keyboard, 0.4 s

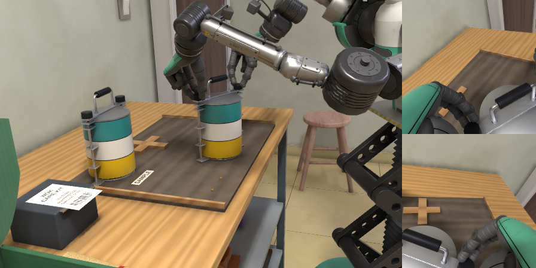R 87 228 1069, -26 94 -21, -60 1 80, 12, tips 10 33 124, 24 55 124, 7 66 126, -10 43 56, -22 42 51. L -19 234 974, 27 94 19, 60 -1 -80, 17, tips 14 -32 124, 24 -63 125, 7 -64 125, -10 -43 56, -22 -42 51. Base. Camera 1241, -2 33 94, 100 5 0

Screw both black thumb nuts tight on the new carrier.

R> x12 thumb 0 -3 0 index 1 1 1 L> e1 x15 thumb 2 -3 -1 index -1 3 -1 middle 0 2 -1
